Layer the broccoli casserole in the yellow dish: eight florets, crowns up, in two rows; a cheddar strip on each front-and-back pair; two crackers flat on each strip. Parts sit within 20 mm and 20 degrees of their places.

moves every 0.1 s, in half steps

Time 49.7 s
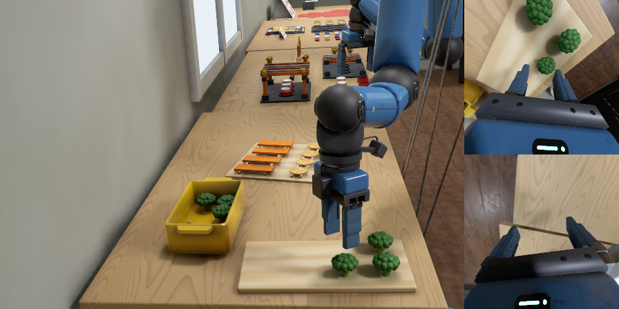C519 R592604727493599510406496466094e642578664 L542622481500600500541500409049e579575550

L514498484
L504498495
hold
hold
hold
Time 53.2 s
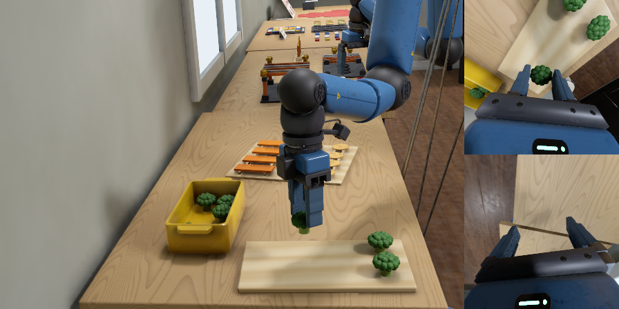C519 R592604727493599510406496466094e642578664 L525617493501600500541499409044e576575553

L415494566
L415498566
L415500566
L415500566
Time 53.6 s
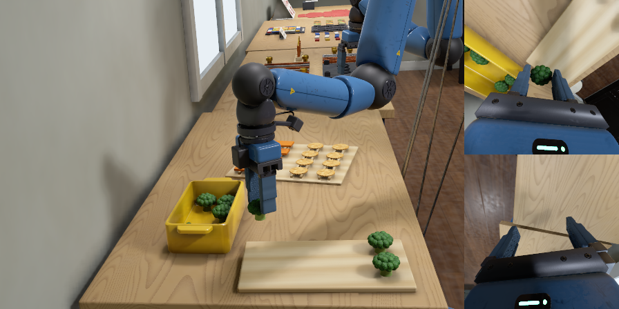C519 R592604727493599510406496466094e642578664 L506616508501600500541499409044e569574555

L415500566
L413500566
L413500566
L418498563
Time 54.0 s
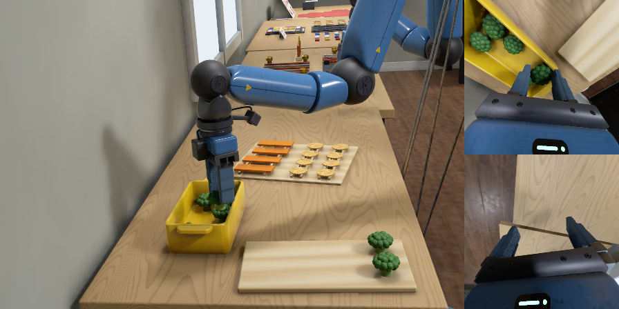C519 R592604727493599510406496466094e642578664 L487616523501600500541499409044e559571557

L421498560
L435500550
L454500535
L474498521
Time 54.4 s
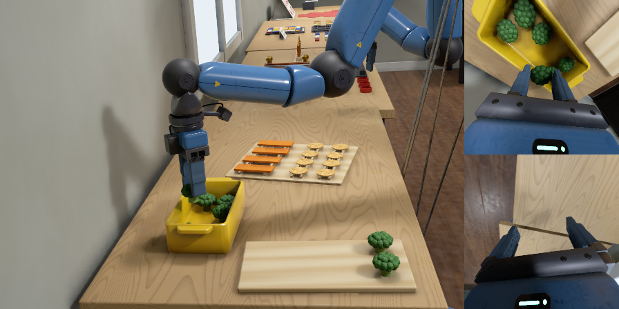C519 R592604727493599510406496466094e642578664 L474616533501600500541499409044e550567558

L491498508
hold
hold
hold
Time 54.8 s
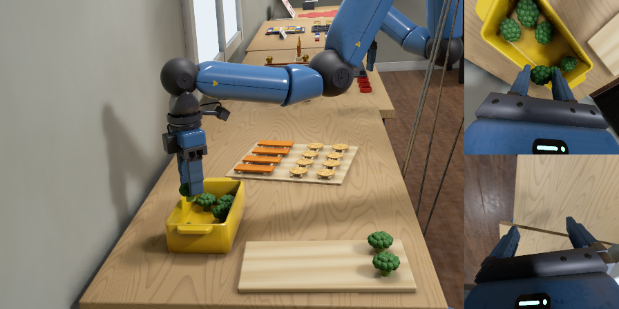C519 R592604727493599510406496466094e642578664 L474616533500600500541500409044e549567558

L501532498
L503562499
L503564499
L500552500
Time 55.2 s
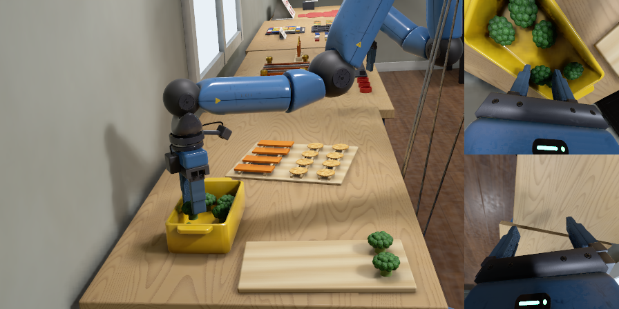C519 R592604727493599510406496466094e642578664 L474628533501600500541500409044e549567558

L500532500
L500516500
hold
hold
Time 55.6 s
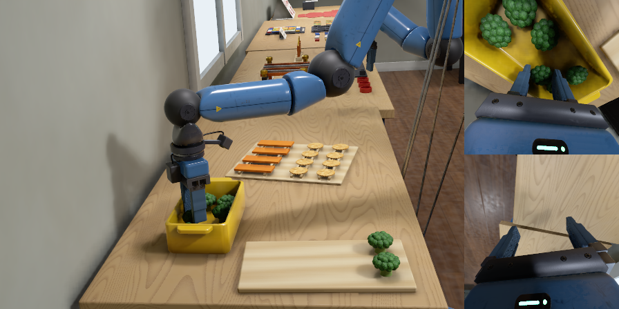C519 R592604727493599510406496466094e642578664 L474632533500600500541500409044e549567558

hold
L502500501
L502500501500500500505
hold
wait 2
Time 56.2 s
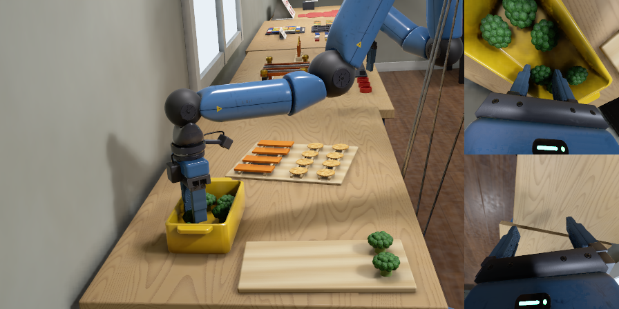C519 R592604727493599510406496466094e642578664 L474632533500600500541500409049e549567558

hold
hold
L500496500
L500478500
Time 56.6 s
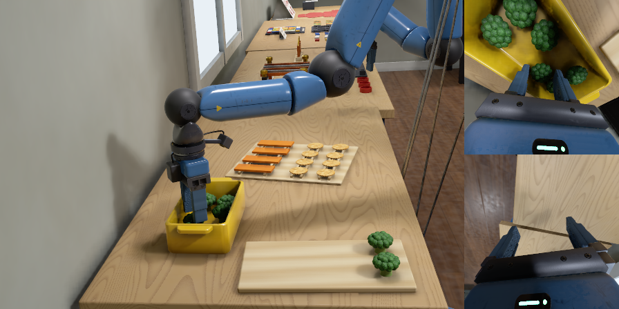C519 R592604727493599510406496466094e642578664 L474631533500600500541500409049e549567558

L501460498
L505456497
L515458494
L537470485
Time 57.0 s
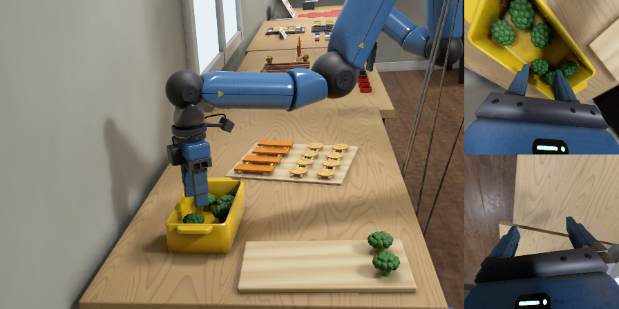C519 R592604727493599510406496466094e642578664 L476621532500600500541500409049e551568558

L561484474
L583494466
L593498461500498500500
L598500459
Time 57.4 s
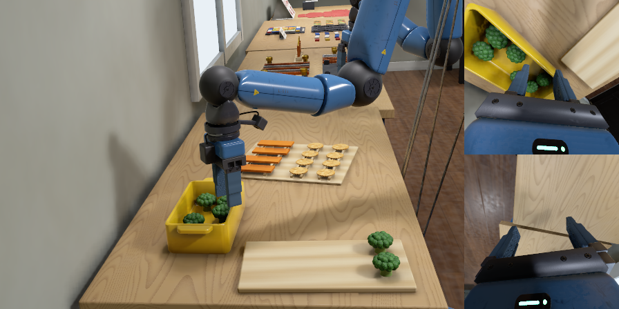C519 R592604727493599510406496466094e642578664 L495620524500600500542500409049e564573559

L600500459
L597500461
L595502460501498498500
L598504459
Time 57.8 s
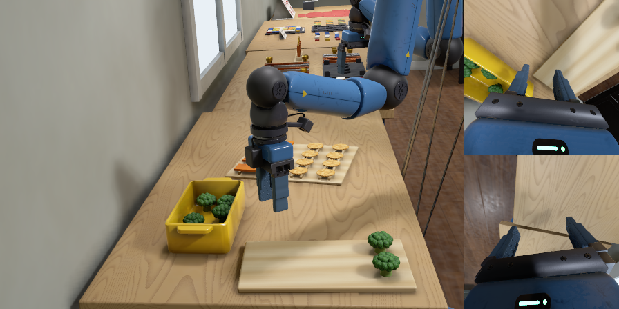C519 R592604727493599510406496466094e642578664 L517620515500600501542501409049e577577562

L596506458498498499500
L596506458
L598504459
L598504459
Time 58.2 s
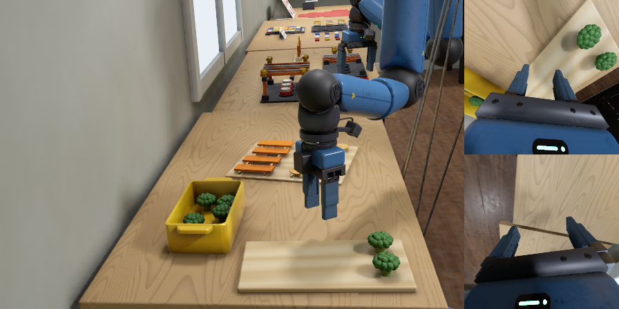C519 R592604727493599510406496466094e642578664 L539621506500600500543500410049e587578567

L595506460501498498500
L590506463
L582502464
L562502472
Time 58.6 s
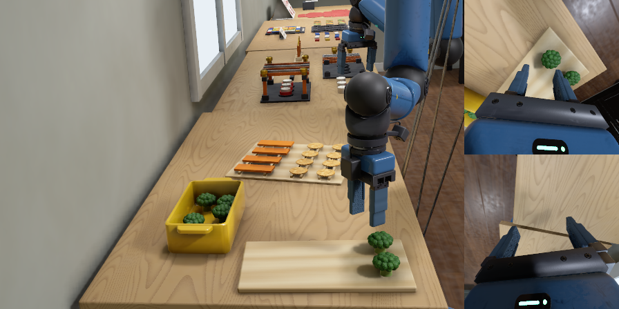C519 R592604727493599510406496466094e642578664 L558622498500600501544501410049e590579569

L540502482498498499500
L520500490
hold
hold
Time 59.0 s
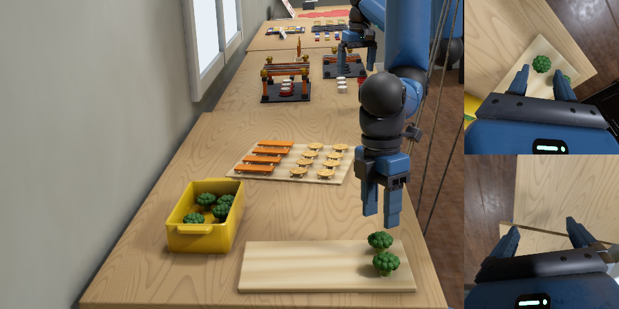C519 R592604727493599510406496466094e642578664 L561622497500600500545500410049e591579570

hold
hold
L500520500500500500506
L500540500
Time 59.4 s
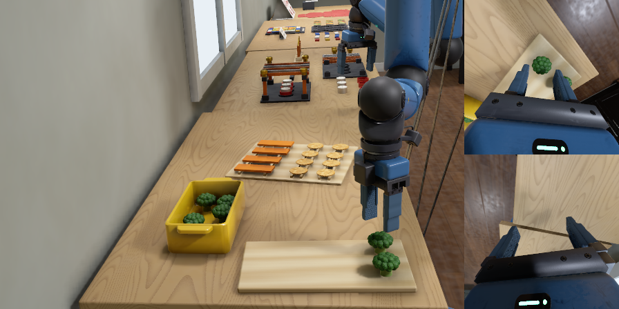C519 R592604727493599510406496466094e642578664 L561625497500600500545500410049e591579570

L500542500
L500532500
L500522500
L500514500
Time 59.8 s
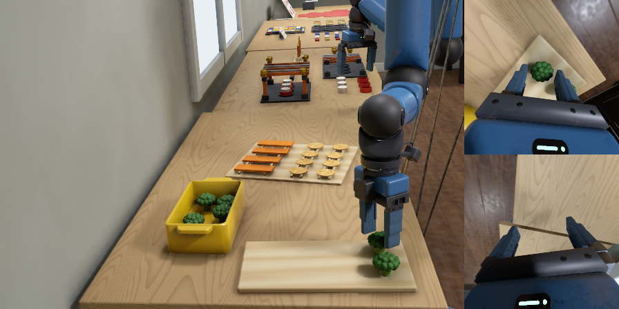C519 R592604727493599510406496466094e642578664 L561632497500600500545500410055e591579571

hold
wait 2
L500500500500500500497
L500500500500500500496
hold
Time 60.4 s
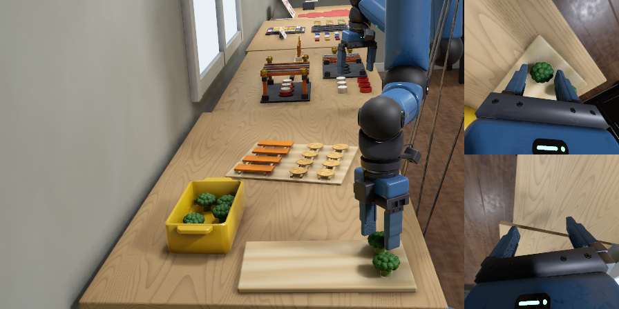C519 R592604727493599510406496466094e642578664 L561632497500600500545500410054e591579571

hold
L500500500500500500497
hold
L500498500500500500497
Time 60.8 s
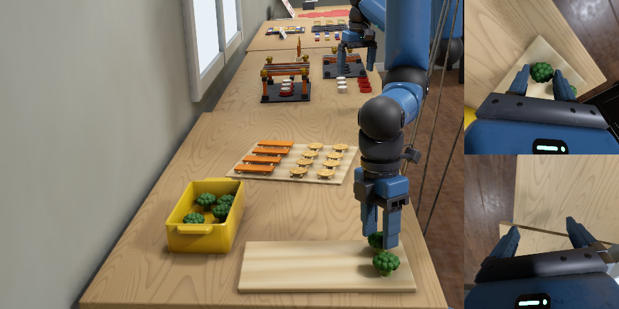C519 R592604727493599510406496466094e642578664 L561632497500600500545500410046e591579571

hold
hold
L501500498500500500497
hold
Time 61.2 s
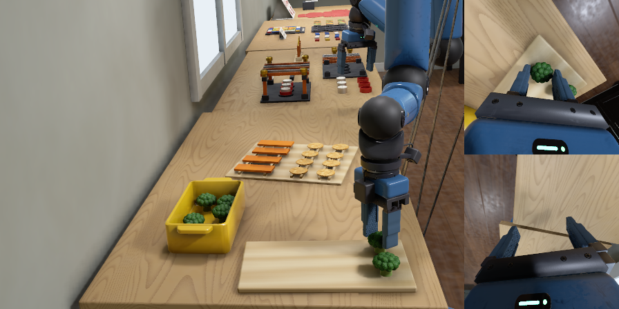C519 R592604727493599510406496466094e642578664 L561632497500600500545500410045e591579571

hold
L500488500
L499468502
L497454503
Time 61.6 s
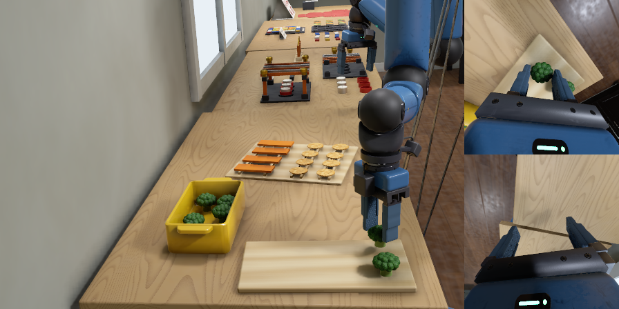C519 R592604727493599510406496466094e642578664 L561628497500600500545500411045e591579570

L490450505
L471454511
L444462523
L422472533
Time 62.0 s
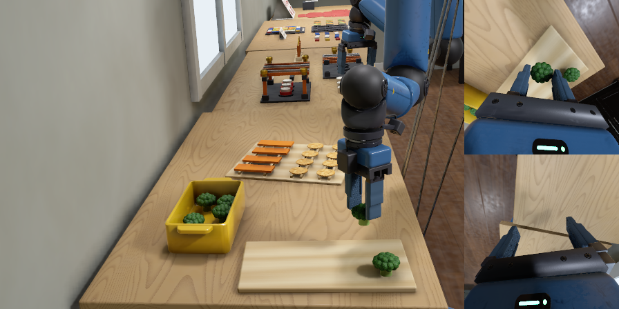C519 R592604727493599510406496466094e642578664 L552618501500600500545500411045e590579569

L410482537500498500500
L403490539
L403496539502498501500
L405498540
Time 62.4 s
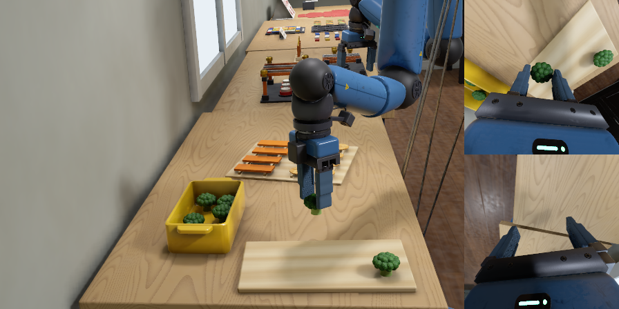C519 R592604727493599510406496466094e642578664 L531616509501600500546499411045e585578565

L403498539
L403500539499498502500
L403500539
L402500541502498501500
